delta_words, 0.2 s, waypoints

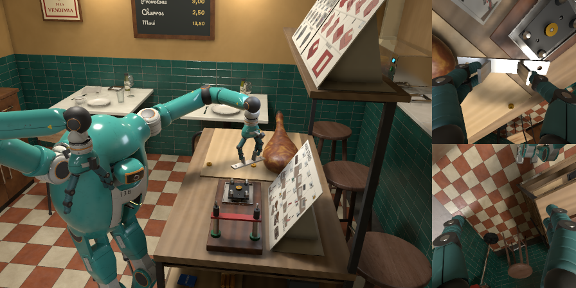R -360 572 861, 0 100 -1, 52 1 85, 126, tips 0 -75 146, 12 74 147, -12 74 147. L 160 716 1432, 0 100 -1, -82 -1 -57, 72, tips 0 46 145, 12 -43 147, -12 -43 146. Base. Camera 1767, 1 42 91, 100 -1 0

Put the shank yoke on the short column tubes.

R left 2 down 1 near 4 tipaway 0i500500500m500500500 L left 1 up 3 near 4 tipaway 0 close 15t500486499i500511499m500512499 B507479476
